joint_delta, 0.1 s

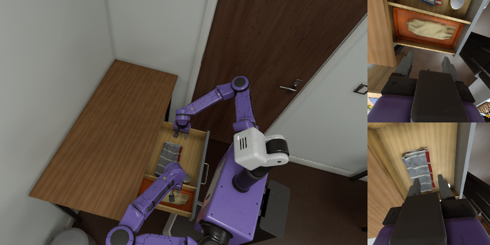R joints 126 68 31 122 69 78 -77, 383 -312 222, -9 -2 -100, -97 -21 10, 46. L joints 92 26 76 129 -69 -94 54, 297 21 262, 1 0 -100, -98 -21 0, 74. Torso joints 843. Base. Camera 228 375 1365, 13 -56 -82, -90 -41 14

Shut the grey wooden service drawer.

L503505498502503499498500 B500500500
